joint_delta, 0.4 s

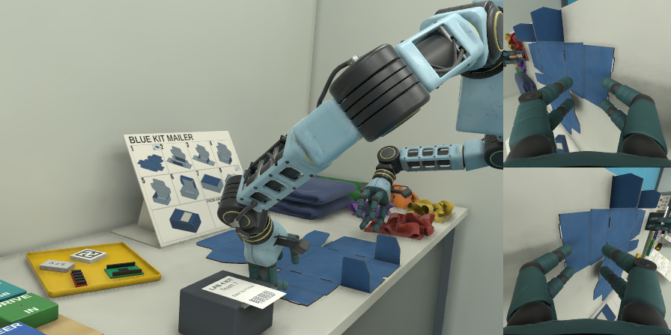R joints 13 38 -24 80 87 -80 -95, 418 -200 61, -10 70 -70, -10 70 71, 40, tips 19 -28 131, 19 28 131, -19 28 131, -19 -28 131. L joints -7 73 -31 93 123 -51 -104, 344 302 59, 10 -70 -71, -10 70 -71, 39, tips 18 28 131, 19 -28 131, -19 -28 131, -19 28 131. Torso joints 791. Base. Camera -199 1068 392, 63 -76 -15, -76 -64 6

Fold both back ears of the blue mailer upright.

R626423376511304505679501t500500500i500500500m500500500r500500500 L722410380549141444857501t500500501i500500500m500500500r500500500 B500500500
